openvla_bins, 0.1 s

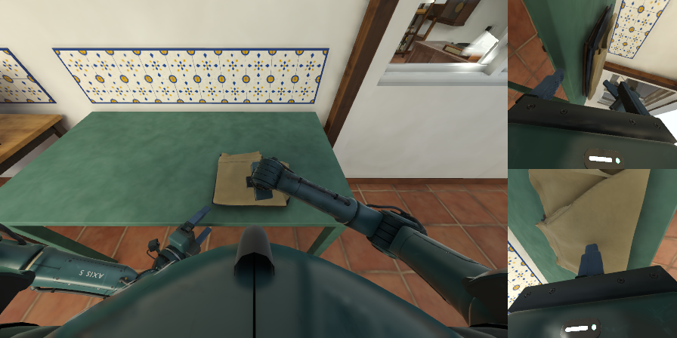R 12 55 609, -10 21 97, 13 97 -19, 0. L -153 168 557, 46 -49 74, 12 -80 -59, 99. Base. Head 0 48. Camera 1382, 0 -67 -74

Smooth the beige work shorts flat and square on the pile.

126 128 128 128 128 128 0 128 128 128 128 128 128 229 128 128 128 128 128
